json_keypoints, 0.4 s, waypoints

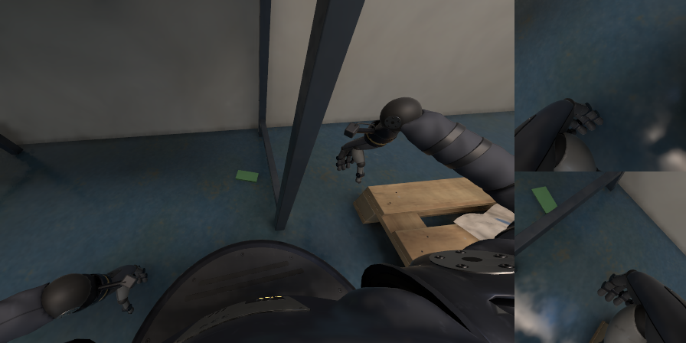R 402 -380 276, -42 0 -91, 91 0 -42, 72, tips 15 3 125, 21 90 125, 4 90 125, -13 91 122, -28 93 108. L 231 340 77, -43 0 -90, -90 0 43, 71, tips 15 -4 125, 21 -90 126, 4 -90 125, -12 -90 121, -27 -90 109. Base. Head -12 52. Camera 124 -15 719, 61 -12 -78, -20 -98 0
{"right": {"points": [453.5, -380.3, 384.6, 360.7, -380.0, 295.6, 444.3, -380.0, 256.3], "thumb": [15.1, 2.9, 124.6], "index": [21.1, 90.2, 125.1], "middle": [3.9, 90.3, 125.3], "ring": [-12.9, 91.1, 122.0], "little": [-27.5, 92.9, 107.9]}, "left": {"points": [282.0, 340.4, 185.4, 189.7, 339.8, 96.2, 271.8, 339.8, 57.5], "thumb": [14.7, -4.0, 124.6], "index": [21.4, -89.8, 125.6], "middle": [3.8, -89.7, 125.3], "ring": [-12.4, -90.1, 121.1], "little": [-26.9, -90.4, 108.7]}, "base": [0.0, 0.0, 0.000], "head": [-0.202, 0.902]}

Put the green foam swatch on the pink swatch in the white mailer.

{"right": {"points": [453.5, -380.3, 383.5, 360.6, -380.0, 294.5, 444.4, -380.0, 255.2], "thumb": [15.1, 2.6, 124.6], "index": [21.1, 90.4, 125.1], "middle": [3.9, 90.4, 125.3], "ring": [-12.9, 91.2, 122.0], "little": [-27.5, 93.0, 108.0]}, "left": {"points": [356.0, 219.0, 202.7, 279.2, 226.7, 100.2, 365.5, 214.5, 74.8], "thumb": [14.7, -4.5, 124.6], "index": [21.4, -90.0, 125.5], "middle": [3.8, -89.9, 125.4], "ring": [-12.4, -89.5, 121.1], "little": [-27.0, -91.8, 108.5]}}
